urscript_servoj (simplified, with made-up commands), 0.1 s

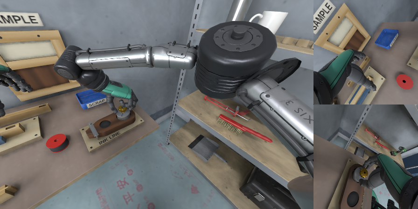R joints 123 -1 -109 70 89 -107 138, 571 2 81, -1 0 -100, 28 -96 0, 41, tips 15 19 124, 24 74 125, 7 75 126, -10 41 66, -22 39 60. L joints 99 71 -65 110 72 -78 37, 575 300 158, 0 0 -100, -100 2 0, 96, tips 15 12 123, 21 -106 124, 4 -106 125, -13 -107 122, -28 -104 102. Torso joints 131. Base. Camera 214 -23 393, 73 -23 -64, -24 -97 7
right: servoj([2.1534, -0.0214, -1.9004, 1.2177, 1.5617, -1.8707, 2.4143])
right: rq_move(146)
right: set_thumb([0.015, 0.019, 0.124])
right: set_index([0.024, 0.074, 0.125])
right: set_middle([0.007, 0.075, 0.126])
right: set_ring([-0.010, 0.041, 0.066])
right: set_little([-0.022, 0.039, 0.060])
left: servoj([1.7279, 1.2433, -1.1318, 1.9204, 1.2554, -1.3657, 0.6406])
left: rq_move(0)
left: set_thumb([0.015, 0.012, 0.123])
left: set_index([0.021, -0.106, 0.124])
left: set_middle([0.004, -0.106, 0.125])
left: set_ring([-0.013, -0.107, 0.122])
left: set_little([-0.028, -0.104, 0.102])
set_torso([0.131])
set_base([0.000, 0.000, 0.0000])

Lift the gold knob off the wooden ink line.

right: servoj([2.1609, -0.0017, -1.8999, 1.2593, 1.5402, -1.8471, 2.3789])
right: rq_move(181)
right: set_thumb([0.015, 0.027, 0.124])
right: set_index([0.024, 0.066, 0.125])
right: set_middle([0.007, 0.066, 0.126])
right: set_little([-0.021, 0.039, 0.060])
left: servoj([1.7282, 1.2432, -1.1316, 1.9213, 1.2552, -1.3667, 0.6414])
set_base([0.000, 0.000, -0.0001])
